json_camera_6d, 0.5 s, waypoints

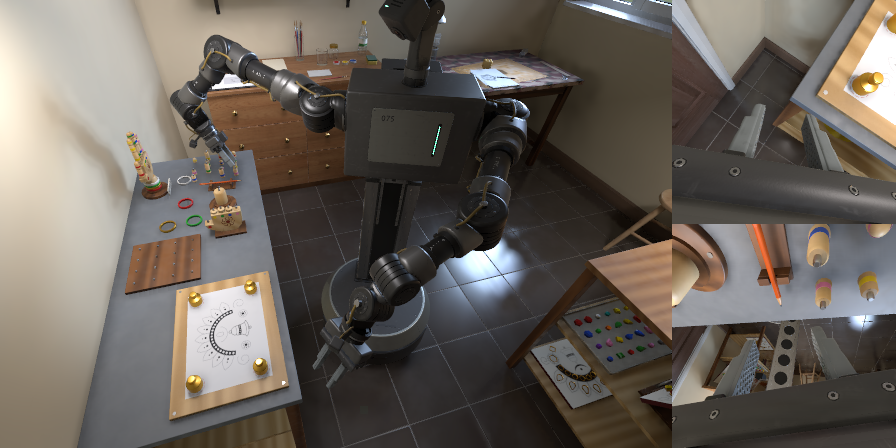R -419 -253 1356, 51 71 49, -18 -47 87, 59. L -24 340 771, -48 83 30, -62 -56 56, 42. Base. Camera 883, 1 -71 -70
{"right": {"position": [-0.419, -0.253, 1.356], "rotation": [-0.843, 0.526, 0.110, -0.177, -0.466, 0.867], "gripper": 0.059}, "left": {"position": [-0.024, 0.340, 0.771], "rotation": [-0.623, -0.086, -0.777, -0.616, -0.558, 0.556], "gripper": 0.042}, "base": [0.000, 0.000, 0.000]}

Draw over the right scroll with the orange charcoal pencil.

{"right": {"position": [-0.419, -0.216, 1.370], "rotation": [-0.846, 0.519, 0.118, -0.179, -0.485, 0.856], "gripper": 0.020}, "left": {"position": [-0.025, 0.341, 0.771], "rotation": [-0.623, -0.086, -0.777, -0.616, -0.558, 0.556], "gripper": 0.042}, "base": [0.000, 0.000, 0.000]}
